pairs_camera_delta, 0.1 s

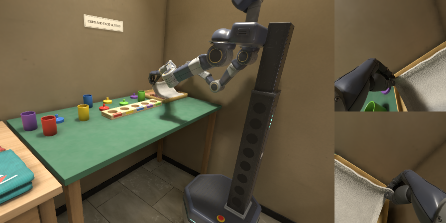R 29 -283 1683, -36 80 47, -70 -57 43, 0, tips 17 39 125, 22 55 127, 3 49 126, -12 46 122, -28 49 110. L -111 -235 1516, -31 78 54, 70 57 -43, 0, tips 15 -42 126, 22 -56 127, 4 -51 127, -12 -47 122, -28 -49 109. Base. Camera 417, 7 -94 -33

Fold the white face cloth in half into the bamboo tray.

R: position x=-1 y=+1 z=+2 rotation rx=+0.1 ry=+0.0 rz=+0.1 thumb thumb_x=-1 thumb_y=+16 thumb_z=-5 index index_x=-1 index_y=-11 index_z=-3 middle middle_x=+1 middle_y=-6 middle_z=-3 little little_x=+0 little_y=+0 little_z=+0 | L: position x=-1 y=+1 z=+2 rotation rx=+0.1 ry=+0.0 rz=+0.0 thumb thumb_x=+1 thumb_y=-16 thumb_z=-5 index index_x=-2 index_y=+12 index_z=-4 middle middle_x=+1 middle_y=+8 middle_z=-4 little little_x=+0 little_y=+0 little_z=+0
